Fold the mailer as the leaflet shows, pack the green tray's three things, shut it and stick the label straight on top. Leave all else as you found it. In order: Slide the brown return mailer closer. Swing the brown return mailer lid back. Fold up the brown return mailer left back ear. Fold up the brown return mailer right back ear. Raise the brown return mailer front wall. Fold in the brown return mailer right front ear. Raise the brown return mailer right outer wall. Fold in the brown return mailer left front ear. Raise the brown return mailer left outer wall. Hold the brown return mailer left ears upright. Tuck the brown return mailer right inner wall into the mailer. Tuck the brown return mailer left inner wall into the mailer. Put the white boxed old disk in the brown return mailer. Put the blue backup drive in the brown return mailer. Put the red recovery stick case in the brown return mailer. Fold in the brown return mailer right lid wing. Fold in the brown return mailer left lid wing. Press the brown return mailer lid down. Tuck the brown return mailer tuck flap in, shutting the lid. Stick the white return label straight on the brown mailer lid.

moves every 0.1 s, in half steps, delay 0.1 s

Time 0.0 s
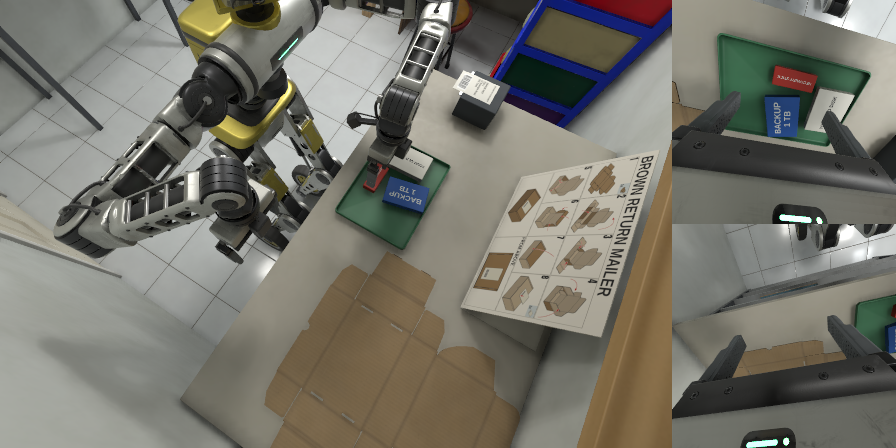C569 R466661308500600500552500585110e401637303 L534683360500600500552500585110e559628428

hold
B497500503
B487500509
B475500518
B462499527
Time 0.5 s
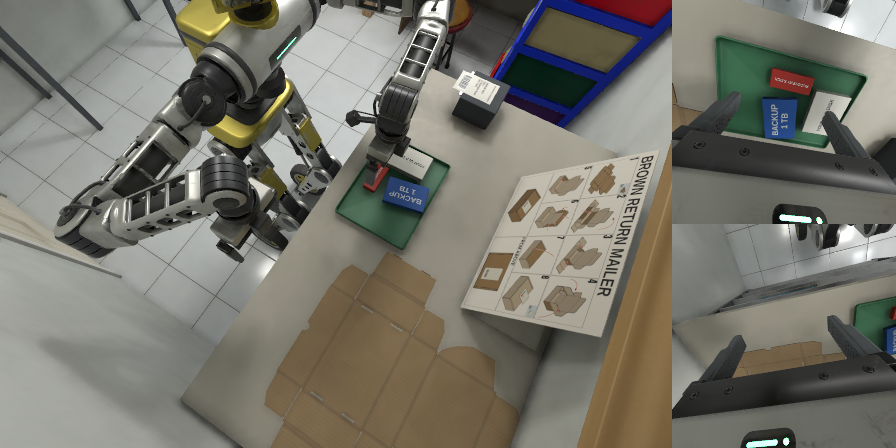C569 R466661309500600500551500586110e401637303 L533683363500600500551500586110e558628430

R499498502 B452498535
L499500502 B443498540
B438498544
B435497547
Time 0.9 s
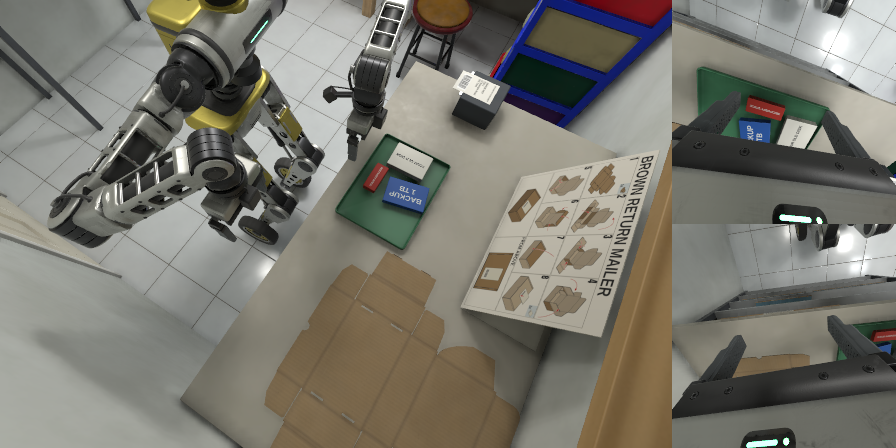C569 R459661321500600500541500591110e397638307 L520683382500600500541500591110e539628449

B435497548
B437497546
B442498542
B450498536
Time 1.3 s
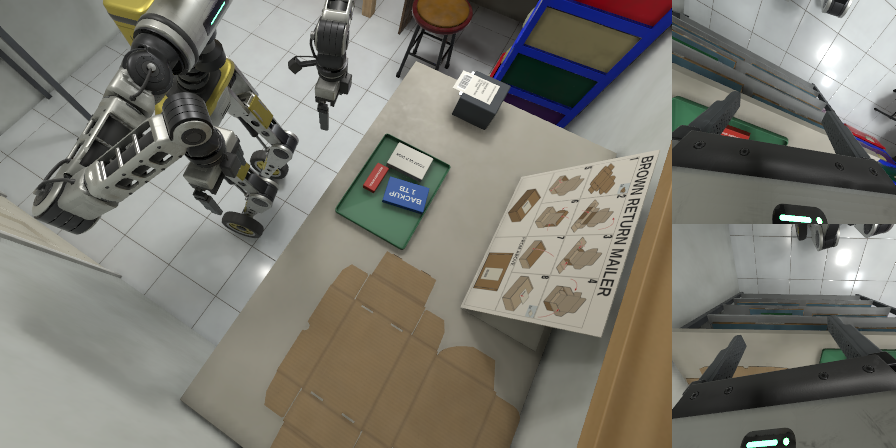C569 R448661336500600500528500596110e389638313 L500683404500600500528500596110e510628474

B460499530
L502500499 B471499522
L502500499 B483500513
R501502498 B494500502
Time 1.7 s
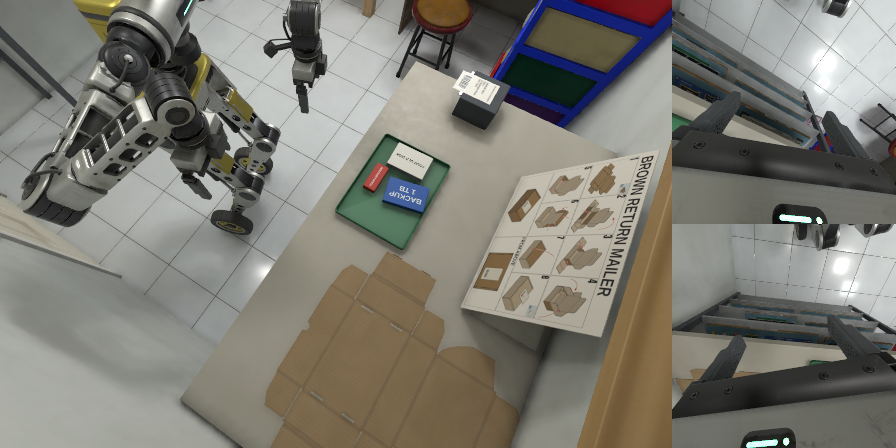C569 R441660343500600500520500598110e383638316 L487683416500600500520500598110e490628487

R501502498 B500500491
B501500478
L499500498 B500500466
B500500455
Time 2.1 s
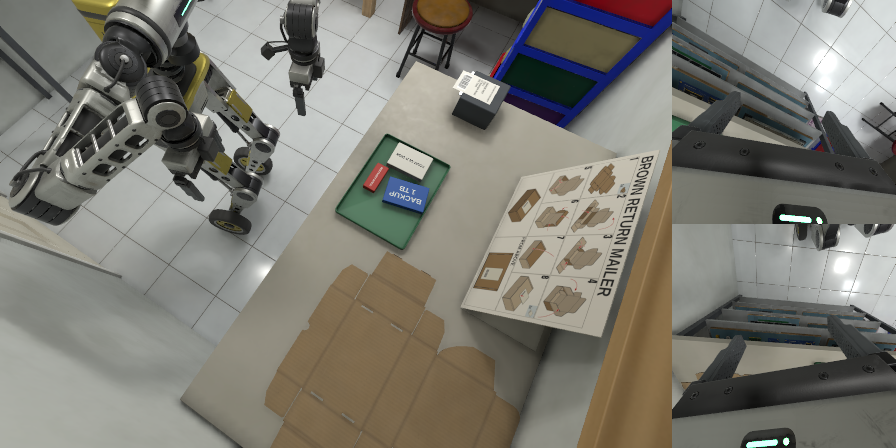C569 R437661341500600500524500597110e378637317 L486683412500600500524500597110e489628486

R498500499 B500500445
B499500436
R498500499 L498500499 B499500429
B500500425
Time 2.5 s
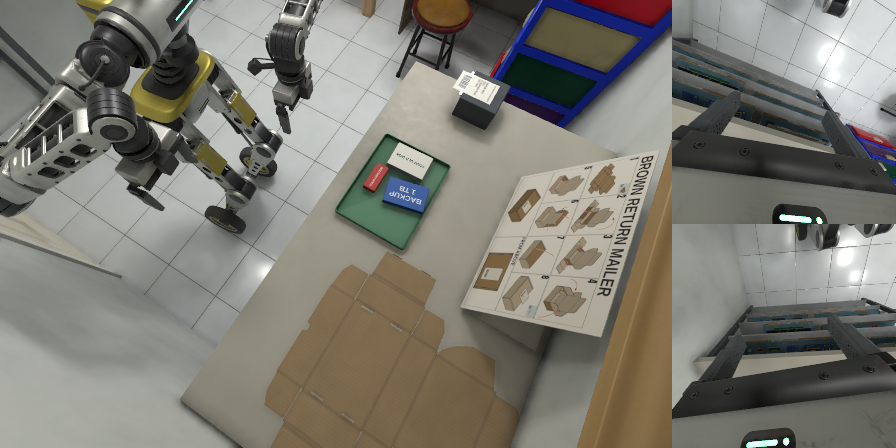C569 R418661335500600500540500591110e357637321 L478683396500600500540500591110e494628470

B500500422
R500500500 B500500421
B500500423
B500500427
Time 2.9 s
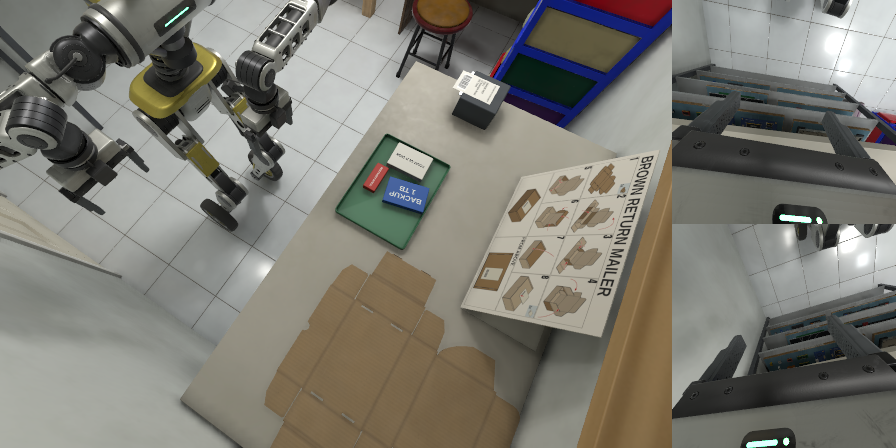C569 R391661332500600500560500580110e329636332 L464683378500600500560500580110e496628446

B500500433
B500500441
B500500451
B500500461
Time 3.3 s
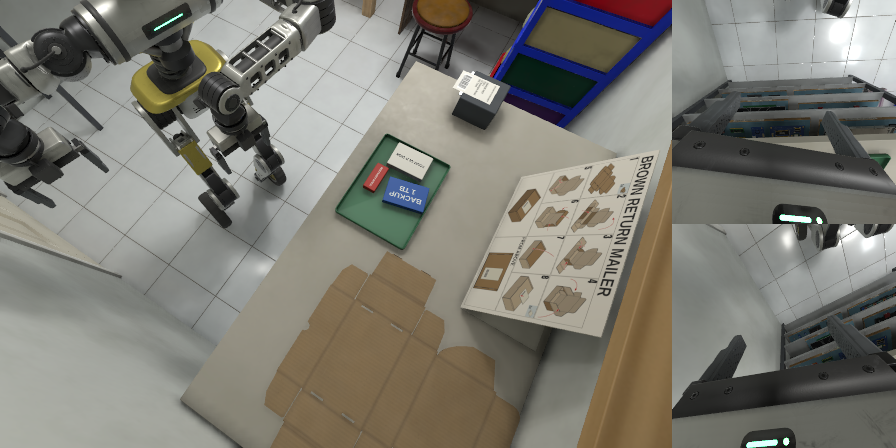C569 R369661334500600500574500567110e307636347 L449683365500600500574500567110e493628425

R502500501 B500500473
L502500501 B500500485
R502500499 B503500496
B513500503
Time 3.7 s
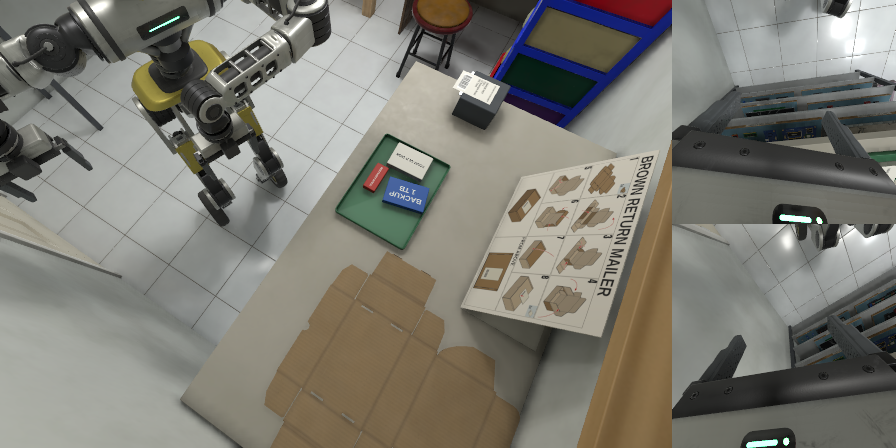C569 R361661336500600500579500561110e299637355 L444683361500600500579500561110e491628416

B527500507
B540500509
R503502497 B551500510
B558501512
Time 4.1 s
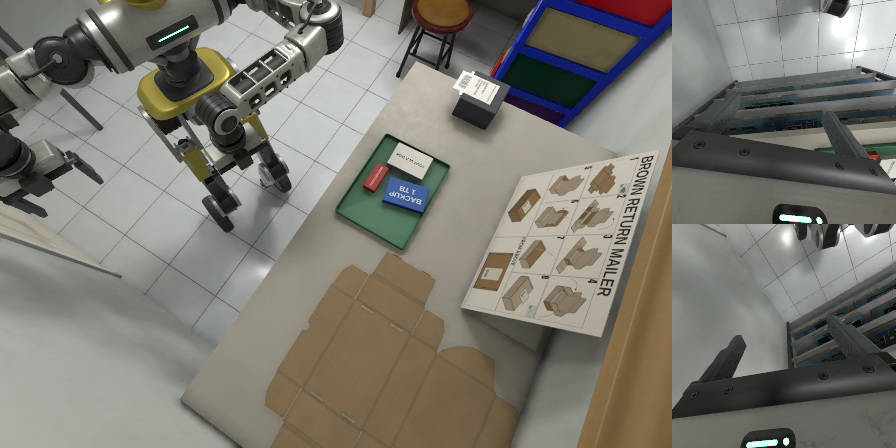C569 R372661326500600500578500563110e307637345 L453683353500600500578500563110e498628410

B563501513
B563501513
B560501513
B553501512
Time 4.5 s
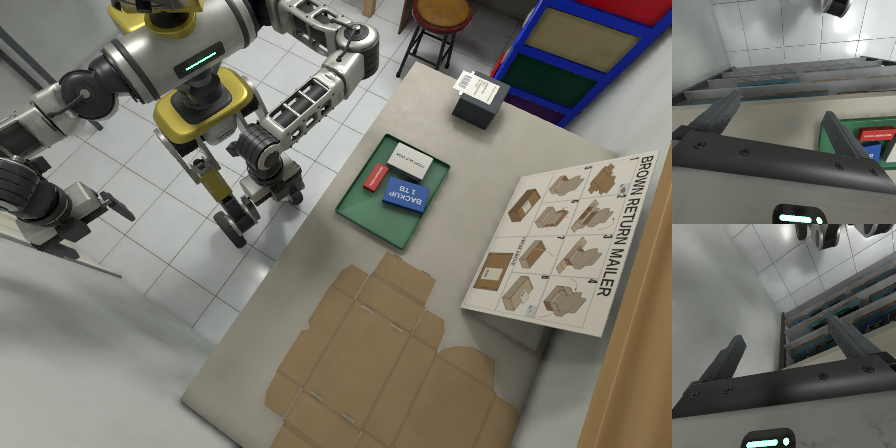C569 R393661304500600500575500566110e327637322 L474683334500600500575500566110e515628394

B544500510
B533500507
B519500504
hold
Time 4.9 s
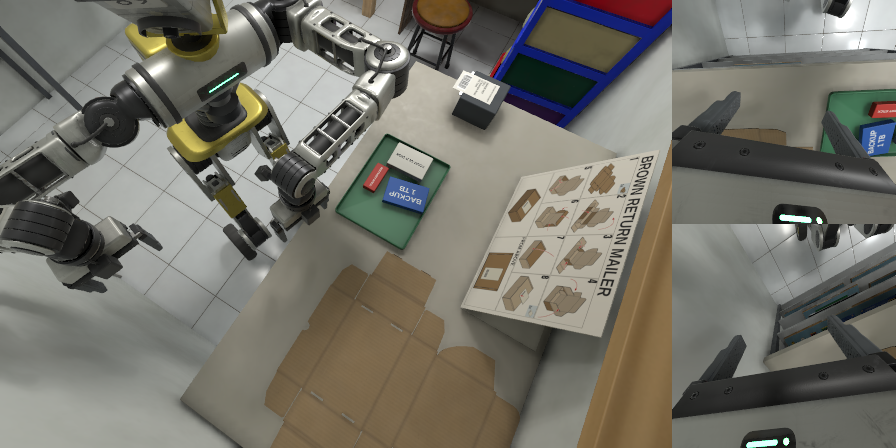C569 R408661290500600500573500568110e343637304 L488683323500600500573500568110e529628382

hold
hold
hold
hold
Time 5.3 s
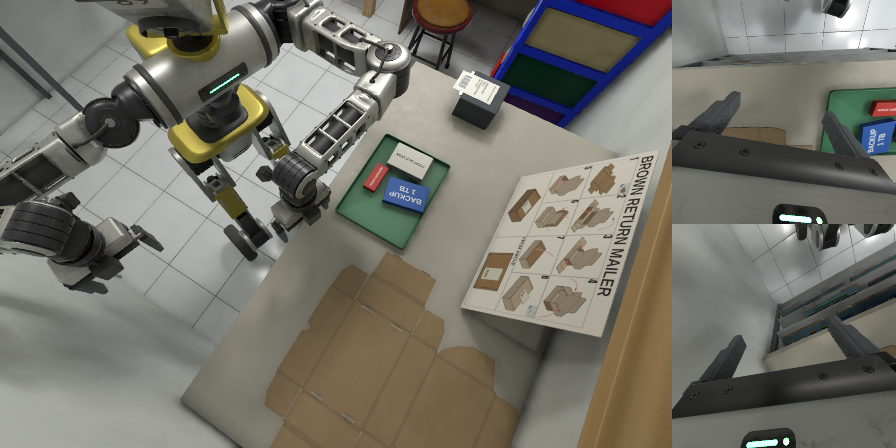C569 R408661291500600500573500568110e344637303 L488683323500600500573500568110e530628381

hold
R525508486501510496500e521522479 L514502489498482506500
R550514473500518492500e542534462 L527504479497466510500e507504506
R574522459501526488460e557538456 L540508470498454514460e513516512
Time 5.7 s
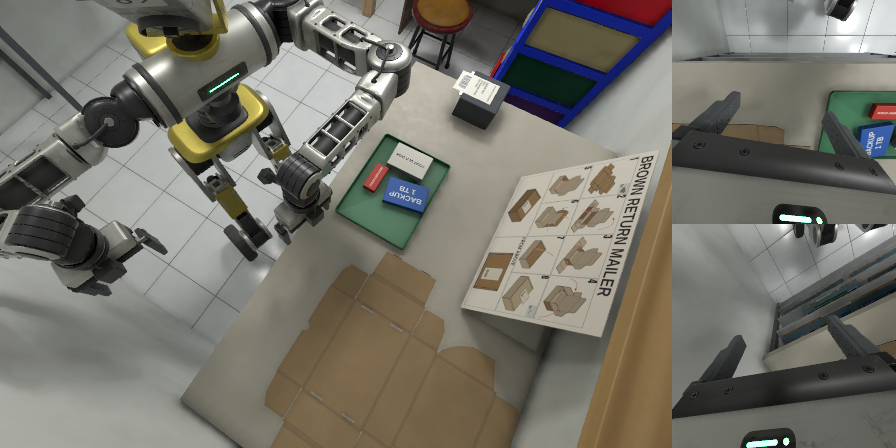C569 R411662289502600500576498564110e346639302 L490683321498600499567502574110e531628382

R592524450503534484460e563530456 L546506465497446518460
R604528443503538482460e566524459 L549504460494440519460
R609530440501538482460 L549506460495438517460
R607530440501540482460 L551508461495438517460
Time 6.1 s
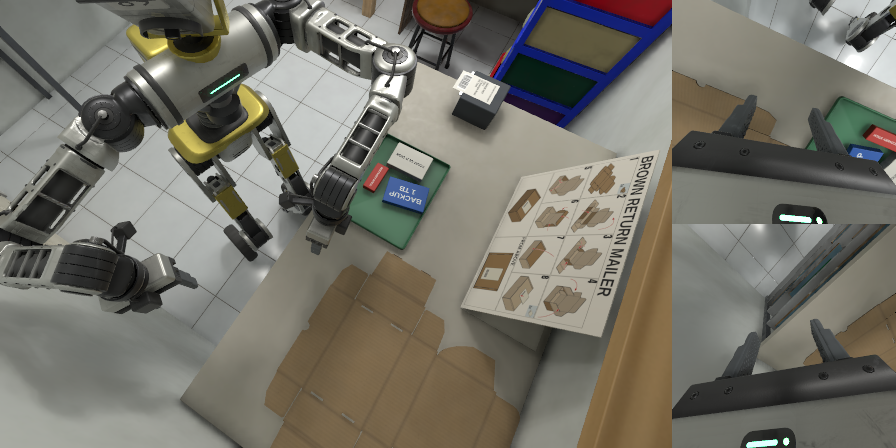C569 R431667278513599500589488544053e360645292 L499684314486599493532511594070e533632384

R607530440502540480463 L552506459495438517460
R607530440502540480500 L552506459494438519469
R608532438502540480500 L552506459494438519500
R608530438502540480500 L554506459495438517500
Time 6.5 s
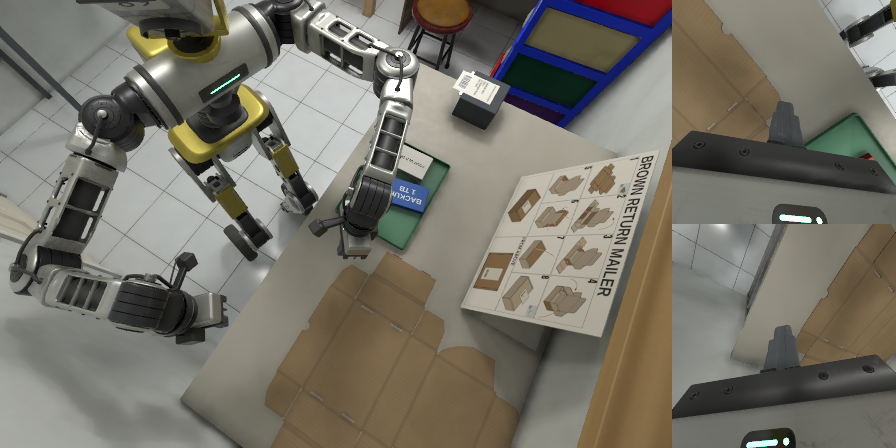C569 R454674265526597497595475517000e376652286 L510686305479596482485515598000e535636386

R608530438502540480500 L554506459495440517500
R606528437502540480500 L554506459495440517500
R607530435502540480500 L554506458497438518500
R607530435502542480500 L554506458497438518500
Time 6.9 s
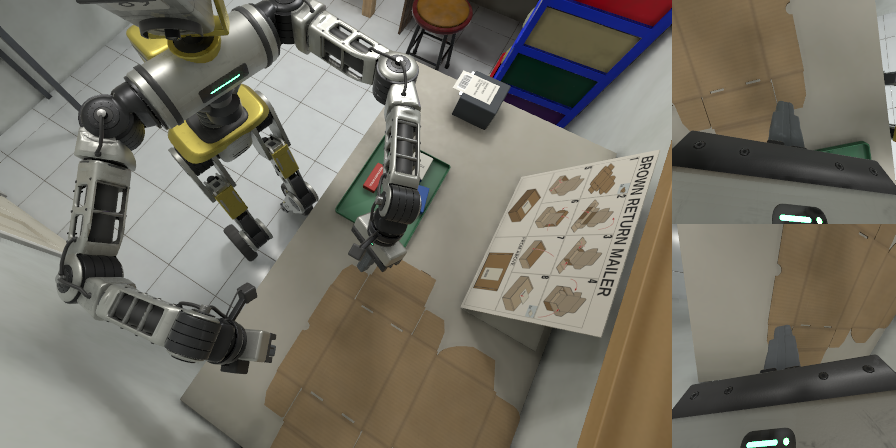C569 R477680252537592490592462488000e393656284 L522687296477592469442513580000e536639386

R607530435502542480500 L554506458495438517500
R604532437502540480500 L556506458493438517500
R600536438501538482500 L556510460495438517500
R577548450500530485500 L545528467495452515500
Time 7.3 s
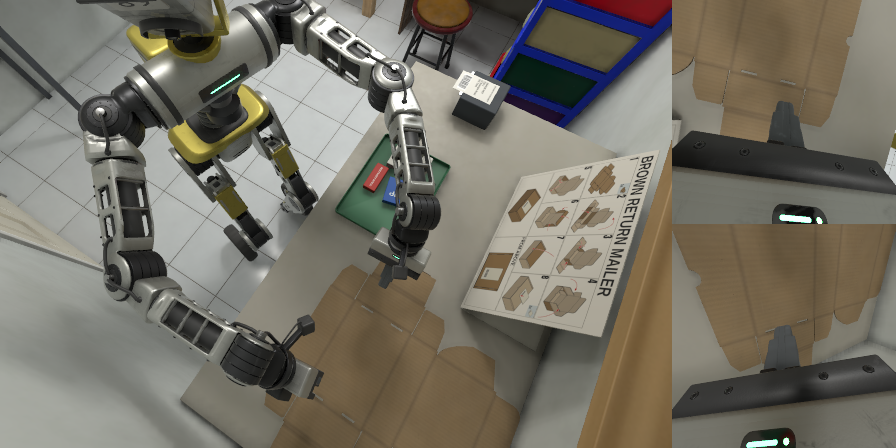C569 R499686239544587480579451462000e413656286 L534688287482588456411505545000e533641383

R541560473498518491500 L525552480498472508500
R512554489499508496500 L510552493
R501530496 L502526499498498499500
hold
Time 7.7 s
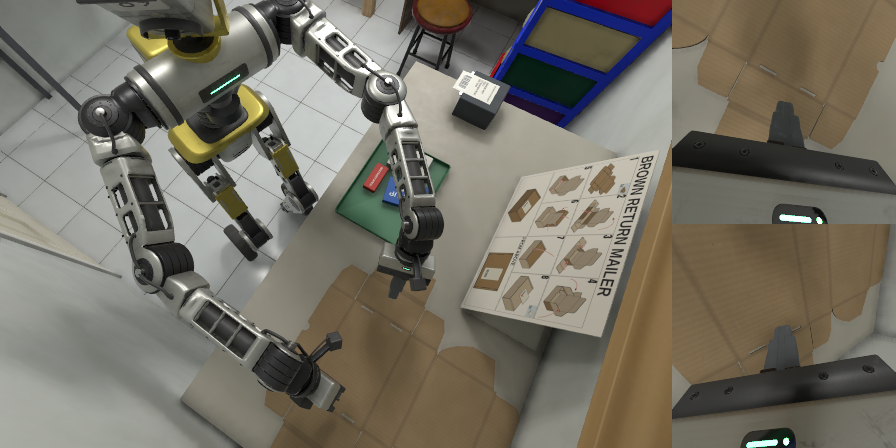C569 R507697234546585475571448454000e424658290 L539697284486587453404500528000e530645380

L499500502500500500500
hold
R498502499
R500516500 L500514500
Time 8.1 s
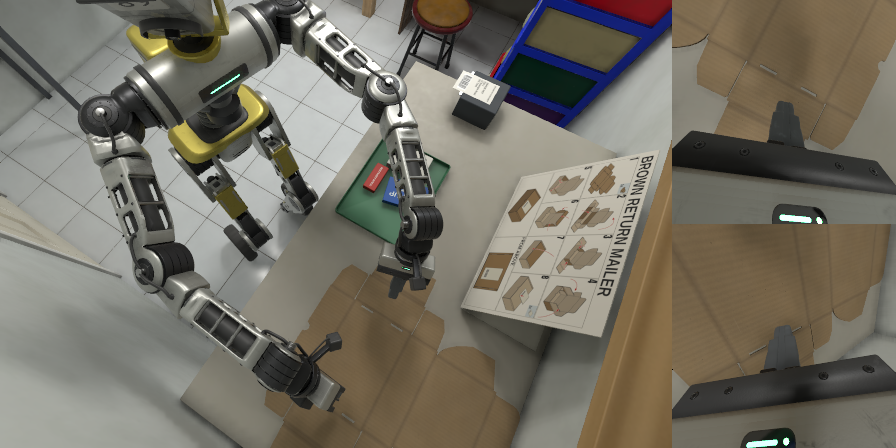C569 R507697233546585474571447454000e424658291 L538697284486587452404500528000e530646380

R502544499 L500542500
R502562499 L500560500
R502558501 L502556499
R500542500 L501542498
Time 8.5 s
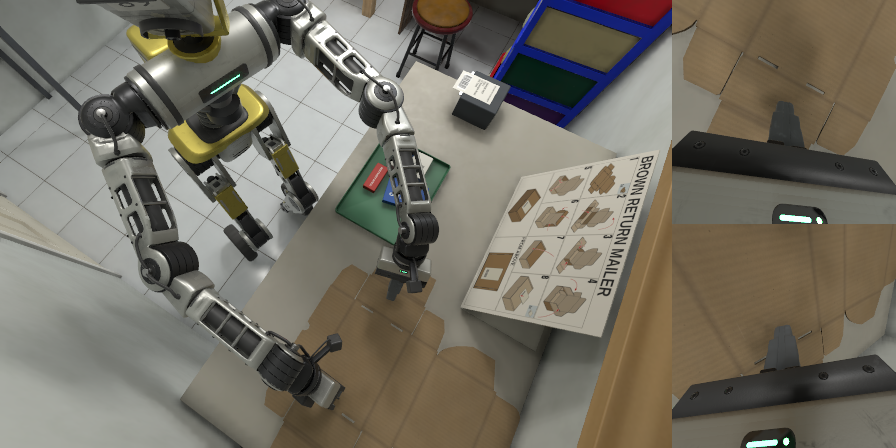C569 R508706233546585474571447454000e425661292 L539706284486587452404500528000e529650380

R500532500 L500532500
R487526509 L487524509
R462526524502500501500 L464524525
R436526540e404548486 L438524540
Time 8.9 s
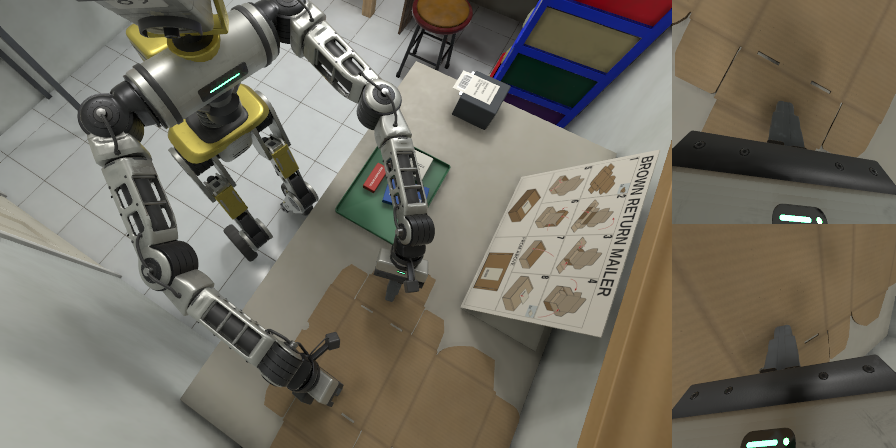C569 R507709234548583473570445455000e424663292 L538709284487586450404501528000e529652380

R421528550e398546493 L421524550
R418528551 L418526551
R418528551 L418526551
R418528553 L418526553e518488524
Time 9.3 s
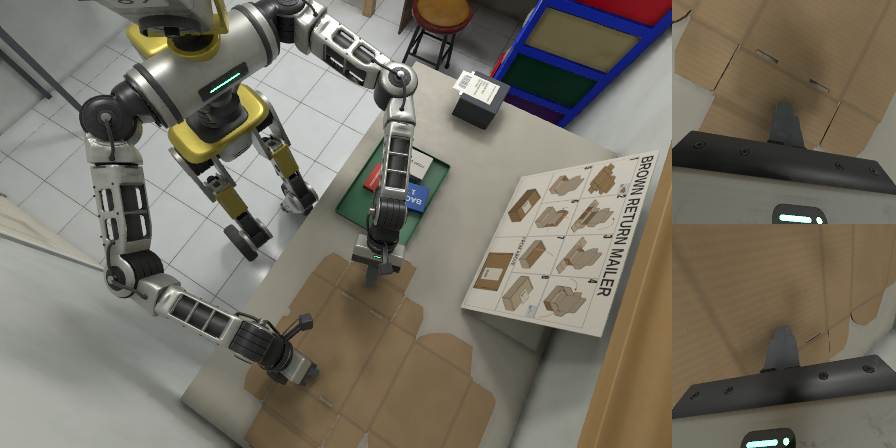C569 R493709243549583472570444455000e404671290 L525709293488585450404502527000e538650390

R418528553 L417526555
R418528553506498508500 L417526555507500504500
R418528553 L418526553
R418528553 L418526553
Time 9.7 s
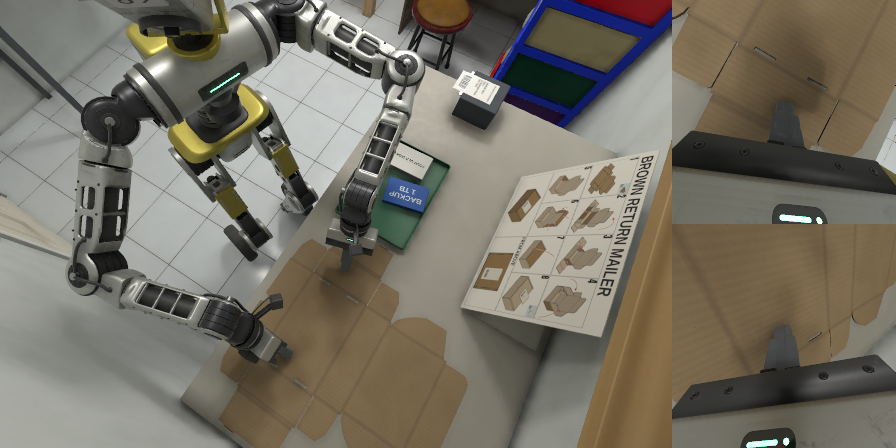C569 R477709253549582472570443456000e385672291 L509709303487585450404502527000e542647396

R417528555 L418526553
R417528555 L417526555
R417528555 L417526555
R420528554 L420526554
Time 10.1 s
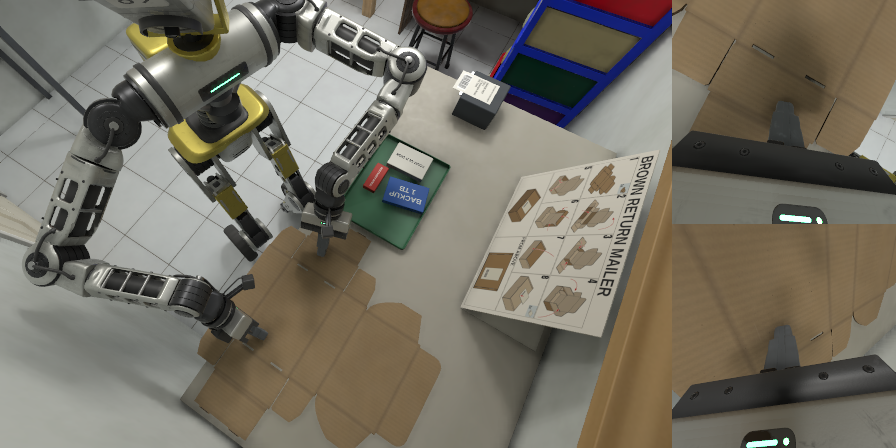C569 R462709263550582472570443456000e367667294 L495709313487585449404502527000e543646397

R425528551 L425526551e490510485
R443528539 L441526539e490510485
R466526523 L464526523
R484526512
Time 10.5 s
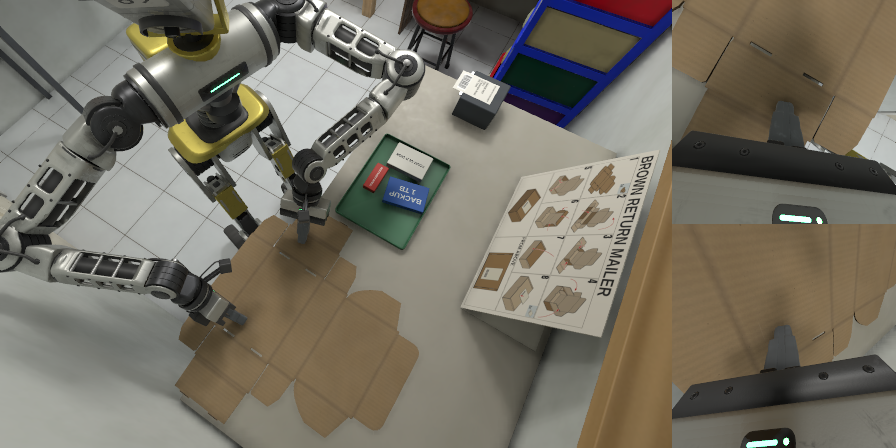C569 R451709271550582472570443456000e353657298 L483709320488585450404502527000e542647396

hold
hold
R491502510 L487502509
R487482515508500509500 L490480507
R481476536508502515500 L504462499501500502500
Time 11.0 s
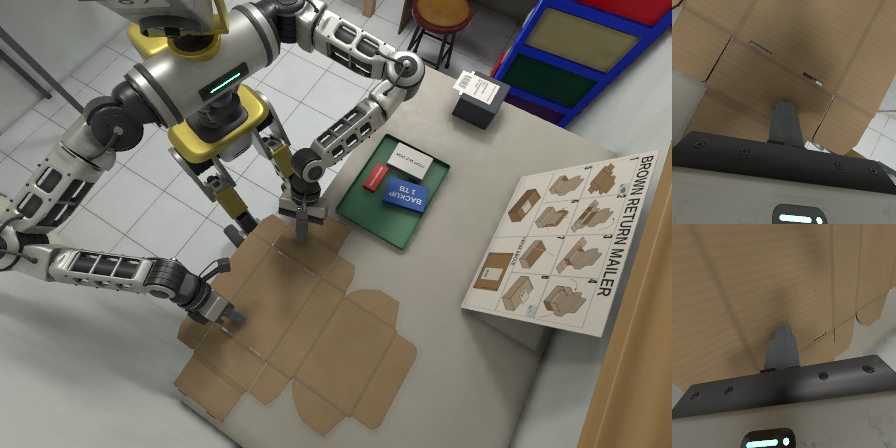C569 R450709272548584474571445455000e353656299 L483709321487586451404501527000e542647396

R473480563510502522500 L524454495496500501500
R465494584512504529500 L558470486489502503500
R463504583512504529500 L589486474484504506500
R474520559509502519500 L607496469479504506500e528506569
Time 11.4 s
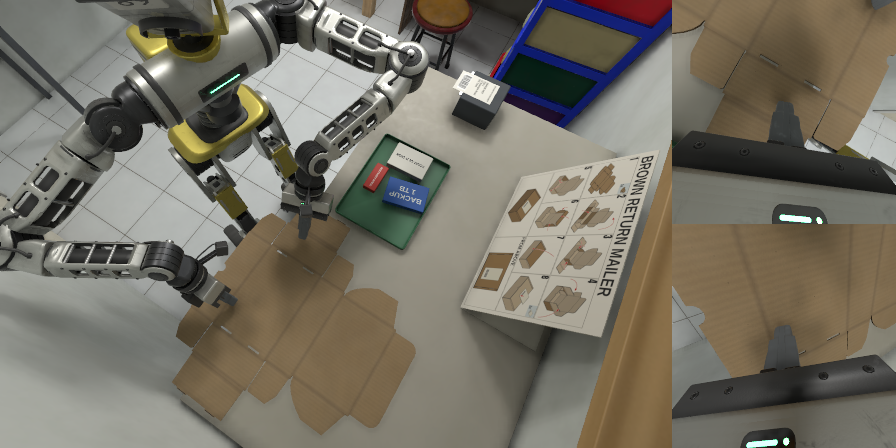C569 R444706283535591479577459451000e353654298 L488701320485584449404500528000e544643400

R486532527505502510500 L612496468477504506500e521506563
R493534508 L611498464479502506500e514508546
R499530502 L609498457482502505500
R502530501 L603500447489502503500
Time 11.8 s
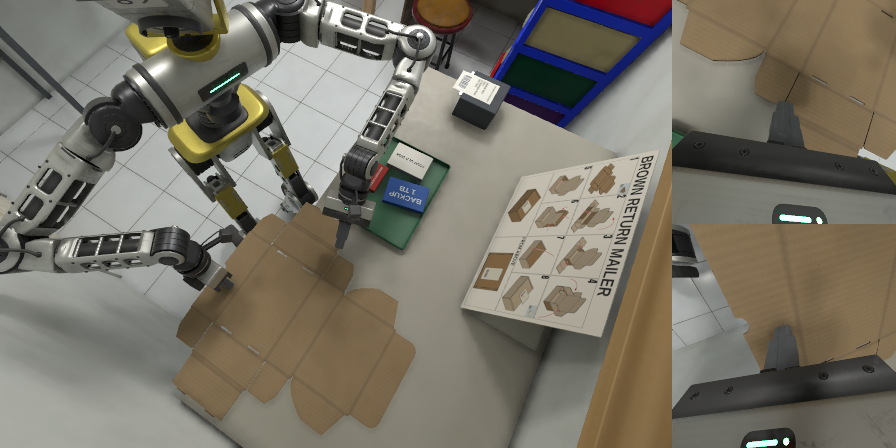C569 R440710291526595483579469448000e354656298 L511700313480575437405500530000e549645413

R502528499 L596502436494502500500
R501518498 L574506440
L551506446496502501500
L512510445482504505500
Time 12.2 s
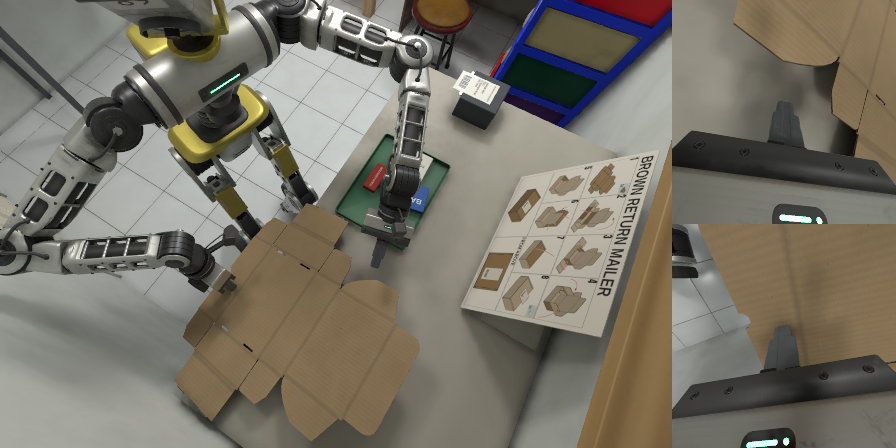C569 R441716291526595483579469448000e354659298 L531701301478571433405500531000e547649408

L479518437466508511500
L461518428456508514500
L460512424456508516500
L464506425458508515500
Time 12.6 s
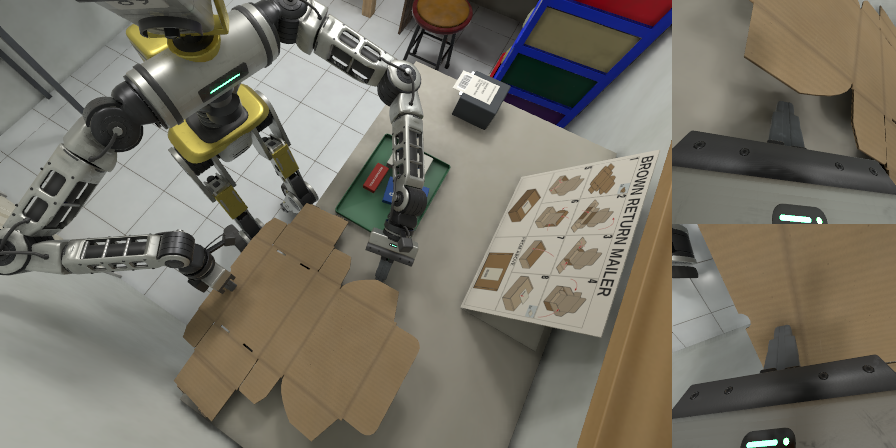C569 R441715291526595483579469448000e354658298 L529703287470554421407500536000e541663402

R501500498 L469504435465506513500
R503484497 L480502461477502508500
R508464494
R517456491497500497500
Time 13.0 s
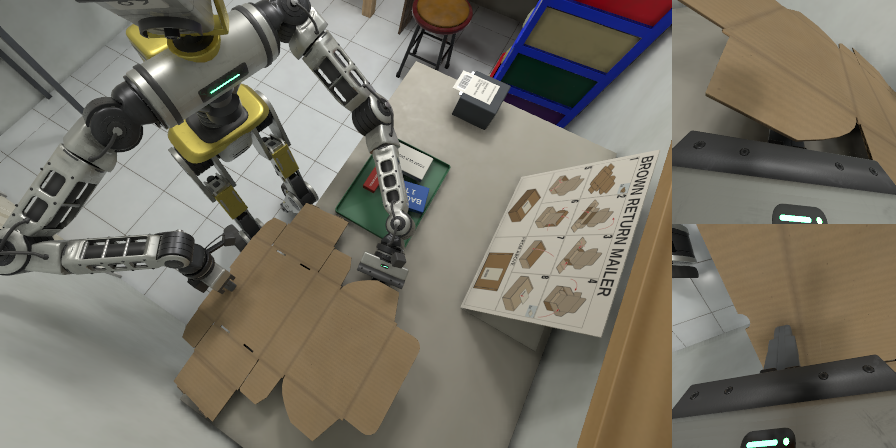C569 R441714291526595483579469448000e355658298 L523704274462530412408500540000e528677392

R530456484494500492500
R556458464489500482500 L498500499
R580458446483500472500
R585478446480498469500
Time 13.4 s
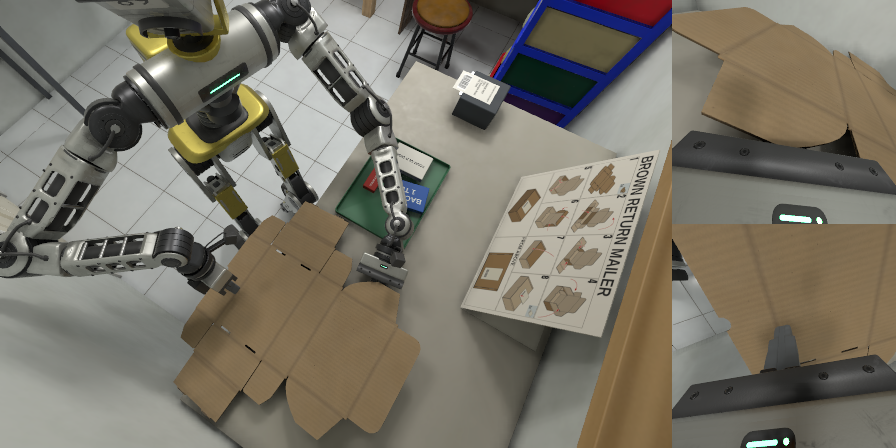C569 R448705287532592479577461449000e358659296 L523704274462529412408500539000e528677392

R572500452483500474500
R554522466487500480500
R538534476490500485500
R518536489
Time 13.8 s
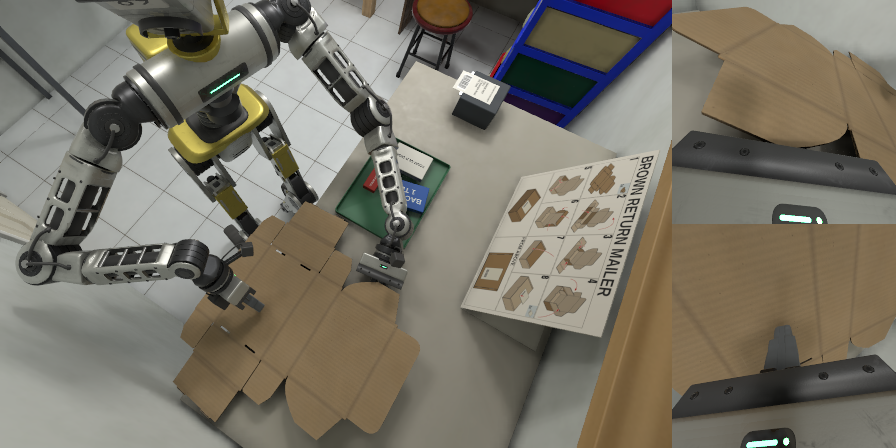C569 R463703277549581468568442455000e365666295 L523704274463529412408500539000e528677392

R506532495
R500536500
R500540500
R498534501
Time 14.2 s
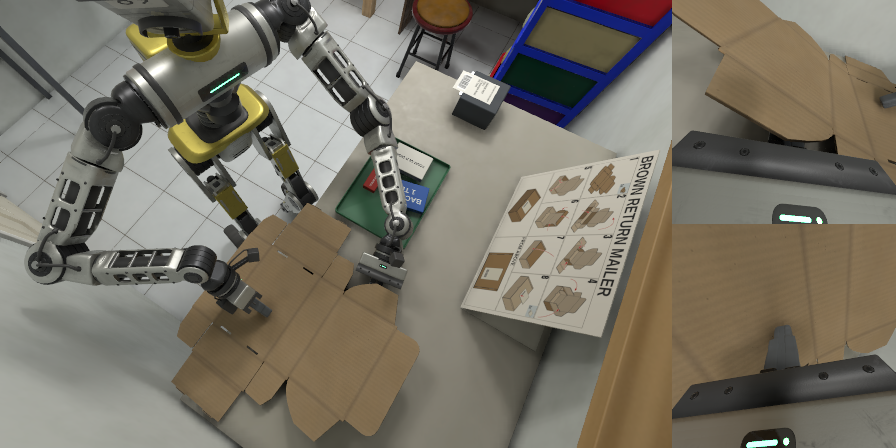C569 R466709275552578466565438457000e365670296 L522704275462529412408500539000e528677392

hold
R498530501
hold
L503496497
L503476490497506503500
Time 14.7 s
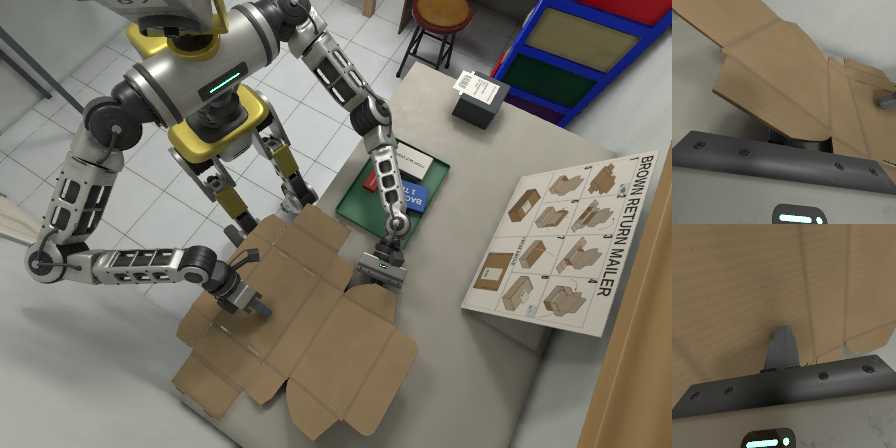C569 R466709275553577465565436458000e365670297 L522704275463529412408500539000e528677392

L502450486492512506500
L489432495490516505500
L476424510490518505500
L462426522492520506500
